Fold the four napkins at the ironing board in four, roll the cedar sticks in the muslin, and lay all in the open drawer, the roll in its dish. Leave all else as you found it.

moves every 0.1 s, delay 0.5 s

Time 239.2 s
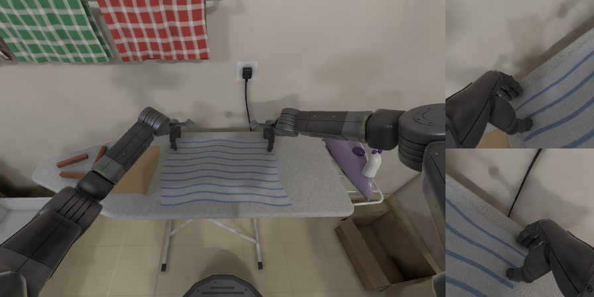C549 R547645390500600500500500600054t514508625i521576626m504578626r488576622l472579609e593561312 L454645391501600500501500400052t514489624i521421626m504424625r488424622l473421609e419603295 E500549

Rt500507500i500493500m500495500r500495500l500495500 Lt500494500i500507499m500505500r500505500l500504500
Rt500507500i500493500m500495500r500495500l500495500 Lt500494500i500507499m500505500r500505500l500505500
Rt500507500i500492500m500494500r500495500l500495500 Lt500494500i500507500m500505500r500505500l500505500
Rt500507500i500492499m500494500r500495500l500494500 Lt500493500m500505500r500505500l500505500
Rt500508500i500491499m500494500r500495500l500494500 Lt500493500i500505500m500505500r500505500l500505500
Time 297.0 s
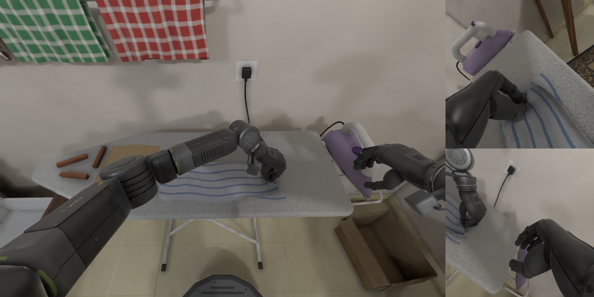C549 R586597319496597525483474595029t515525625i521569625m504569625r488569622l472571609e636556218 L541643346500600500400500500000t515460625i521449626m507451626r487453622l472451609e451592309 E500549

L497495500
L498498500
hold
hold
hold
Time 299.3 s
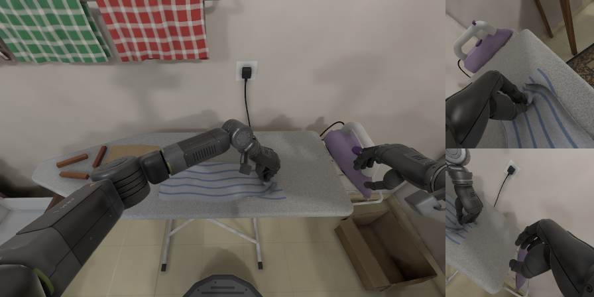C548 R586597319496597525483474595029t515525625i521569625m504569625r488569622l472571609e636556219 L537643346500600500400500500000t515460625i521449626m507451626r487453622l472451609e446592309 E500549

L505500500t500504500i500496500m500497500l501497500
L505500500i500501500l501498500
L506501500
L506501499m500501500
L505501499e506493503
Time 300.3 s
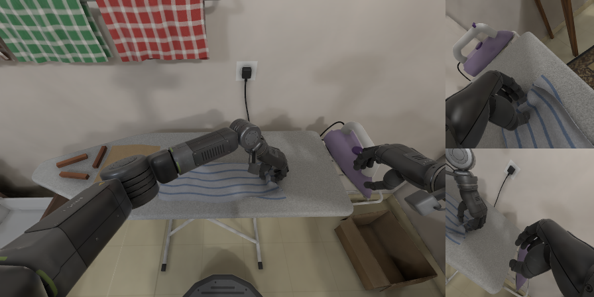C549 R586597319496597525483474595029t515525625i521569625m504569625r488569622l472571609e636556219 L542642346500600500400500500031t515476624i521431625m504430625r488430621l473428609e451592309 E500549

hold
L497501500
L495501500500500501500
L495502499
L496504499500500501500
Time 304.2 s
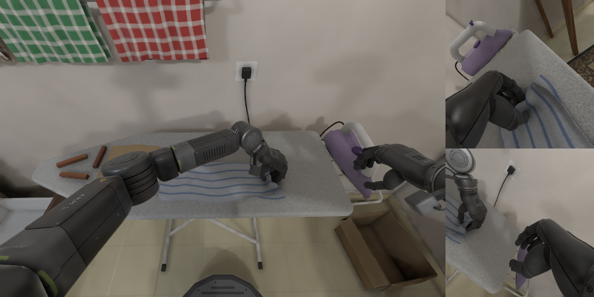C548 R586597319496597525483474595029t515525625i521569625m504569625r488569622l472571609e636556219 L543644346499600500400499500019t515475624i521439625m504443625r488445622l472445610e452590311 E500549

Lt501480495i499512496m500503498
Lt503466488i498521493m501506496l500499500
L497505500t505460481i498525489m501510494r500501500l500501500
L497504500500500501500t504469484
Lm500511495
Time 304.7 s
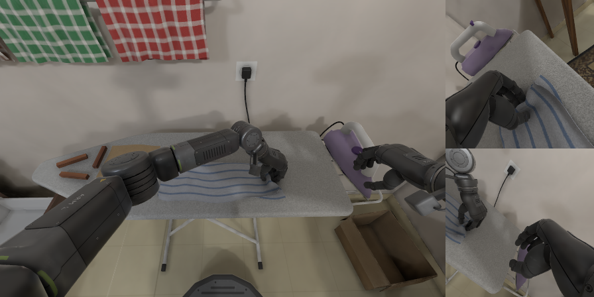C548 R586597319496597525483474595029t515525625i521569625m504569625r488569622l472571609e636556219 L543644346500600500400500500015t515475625i521440626m504451626r488452622l472451610e452590311 E500549

L497505499t504469483i498521490
Lm500511495
L496505499t503468483
Lt504467482i498522490m499511494
L496505500t504467482i498523489
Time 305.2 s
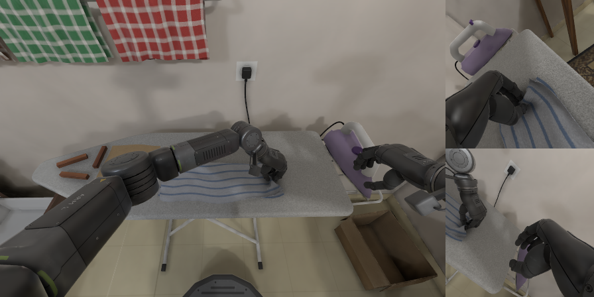C548 R586597319496597525483474595029t515525625i521569625m504569625r488569622l472571609e636556219 L543645347499600500400499500000t517460622i522448625m505452624r488453622l472451610e452590311 E500549

L496506500i498524489
L495506500500500502500t504467482
hold
L495505499t504466481i497524488
hold
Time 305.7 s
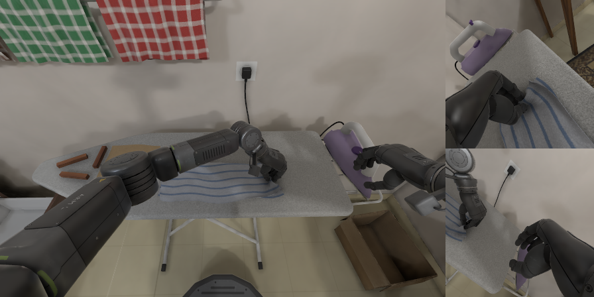C548 R586597319496597525483474595029t515525625i521569625m504569625r488569622l472571609e636556219 L542644346499600500400499500000t516460622i521448625m503455624r488453622l472451610e452590311 E500549

Li497525488
L496506500
hold
L497505500
hold
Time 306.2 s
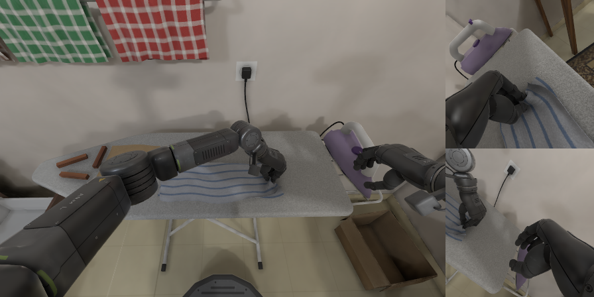C548 R586598319496597525483474595029t515525625i521569625m504569625r488569622l472571609e636556219 L542644346498600500400498499000t516459623i522448626m503455624r488453622l472451610e451589311 E500549

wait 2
L496503500
L495502500
L494499500500500500500
L494496500
L495493500
L495492500500500499500
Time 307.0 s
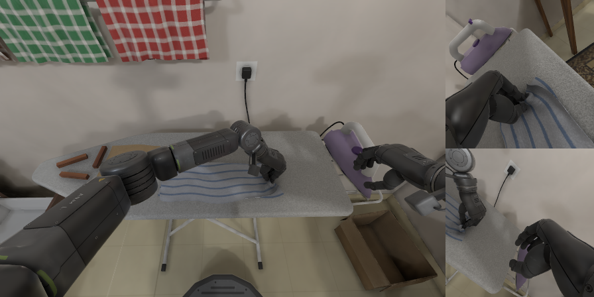C548 R586597319496597525483474595029t515525625i521569625m504569625r488569622l472571609e636556219 L542644346498600500400498500000t516459623i521448626m503455624r488453622l472451610e451589311 E500549

L495491500
L494492500
L495492500
L495493500499500499500
L496495500
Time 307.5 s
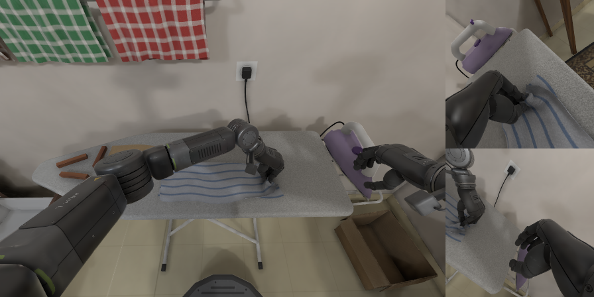C549 R586597319496597525483474595029t515525625i521569625m504569625r488569622l472571609e637556218 L539642346498600500400498500000t516459623i521448626m503455624r488453622l472451610e449589311 E500549

L497497500
hold
hold
hold
hold
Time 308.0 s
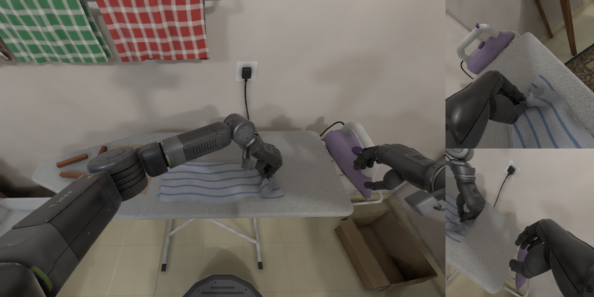C548 R586597319496597525483474595029t515525625i521569625m504569625r488569622l472571609e636556218 L537638346499600499400499499000t516459623i521448626m503455624r488453622l472451610e446588312 E500549

L499503499
L498505499
L498507499
L498509499501500499500
L498510498
L498510498
L498508499
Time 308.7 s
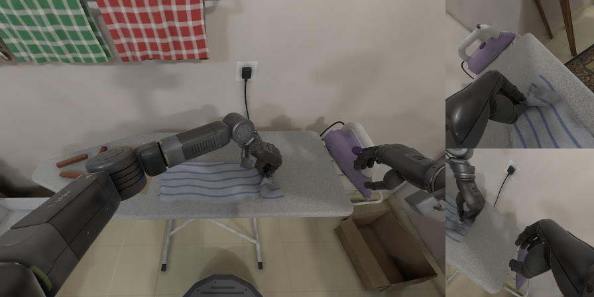C548 R586598319496597525483474595029t515525625i521569625m504569625r488569622l472571609e636556218 L537638346499600499400499499000t516459623i521448626m503455624r488453622l472451610e445588312 E500549

L499506499
L499503500
hold
L499501500
hold
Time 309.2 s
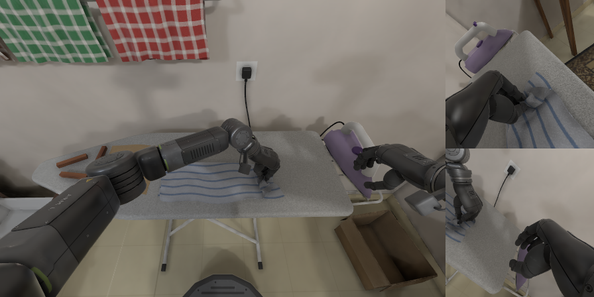C548 R586597319496597525483474595029t515525625i521569625m504569625r488569622l472571609e636556218 L536642346500600500400500499000t516459623i521448626m503455624r488453622l472451610e444590311 E500549

hold
L500500500t504467482l500499500
Lt502480490i498512494m501499498r499492501l499494501
L502500500t499506500i500491500m500483501r499481502l497479502
L502500499t499526502i500475500m500468501r499471501l499471500
L503500499t499530503i500474499m501471502r500478500l501475499
L503500500t500524502m501483500r501489498
L504501500t500509500i500492499m500492500r501493498l502494499
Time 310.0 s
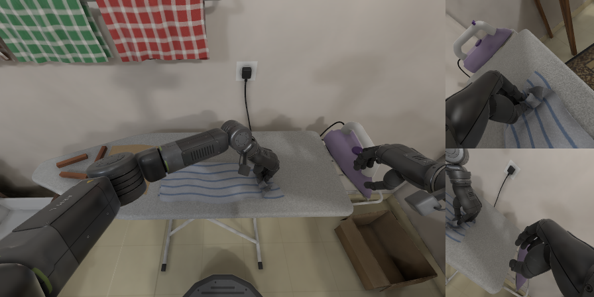C548 R586598319496597525483474595029t515525625i521569625m504569625r488569622l472571609e636556218 L536643346500600500400500499000t516459623i521448626m503455624r488453622l473451610e445591310 E500549

L504501500m500497500r501495499
L504501500t500499500
L503501500500500501500
L503500500
L503501500
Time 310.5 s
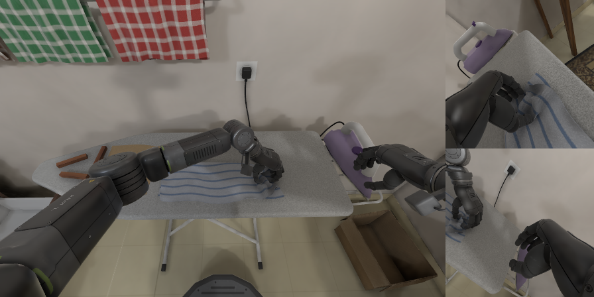C548 R586598319496597525483474595029t515525625i521569625m504569625r488569622l472571609e636556218 L538643346500600500400500500047t515484625i521422625m504424626r487425623l472421610e446590310 E500549

L503501500
L503501499
L503500499
hold
L500501500501500501500
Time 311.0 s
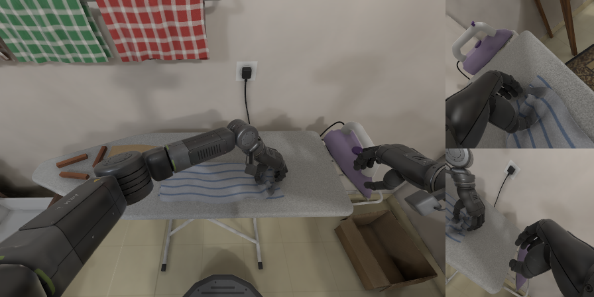C548 R586598319496597525483474595029t515525625i521569625m504569625r488569622l472571609e636556218 L540643346499600500400499500050t515486625i521421625m504421626r488420621l473419610e449590311 E500549

hold
L499501500500500500500
hold
hold
L498498500
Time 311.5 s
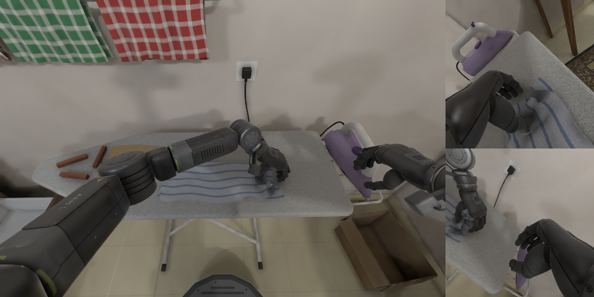C548 R586598319496597525483474595029t515525625i521569625m504569625r488569622l472571609e636556219 L542642346499600500400499500050t515486625i521421625m504421626r488420621l473419610e451590311 E500549

L496496501
L493494502500500499500
L491495501
L488499501499500499500
L487503501499500499500
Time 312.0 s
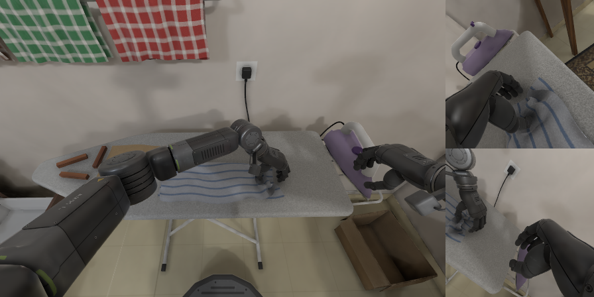C548 R586598319496597525483474595029t515525625i521569625m504569625r488569622l472571609e636556218 L542643346498600500400498500050t515486625i521421625m504421626r488420621l473419610e451589311 E500549

L490507501
L496509500
L498509500
L499508499e501498501
hold
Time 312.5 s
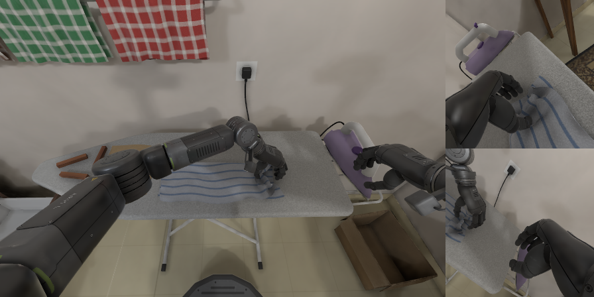C548 R586598319496597525483474595029t515525625i521569625m504569625r488569622l472571609e636556219 L539640346499600500400499499050t515486625i521421625m504421626r488420621l473419610e447589311 E500549

L499502500
hold
hold
L499502500
L500503500
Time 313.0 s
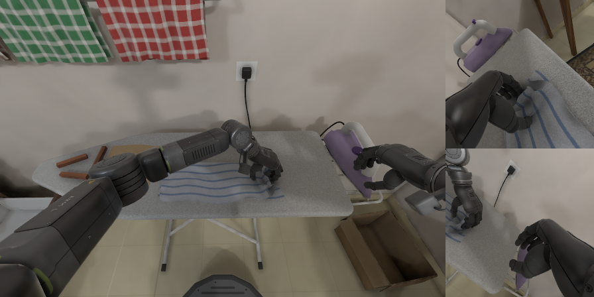C548 R586598319496597525483474595029t515525625i521569625m504569625r488569622l472571609e636556218 L536644346500600499400500499050t515486625i521421625m504421626r488420621l473419610e446591310 E500549

L500505500
L499506500
hold
hold
Lm499498500
hold
